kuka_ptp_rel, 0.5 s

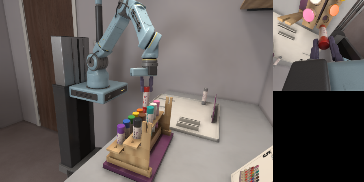R joints 10 37 -29 95 7 53 -10, 544 -279 201, 10 -10 -99, -76 -64 -1, 25. Torso joints 589. Base. Camera 768 -894 382, -40 87 -28, 90 43 4

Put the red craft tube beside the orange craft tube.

PTP_REL {A1 3.26, A2 2.25, A3 1.02, A4 -2.04, A5 1.03, A6 -0.34, A7 -2.36}
GRIP(0.0)
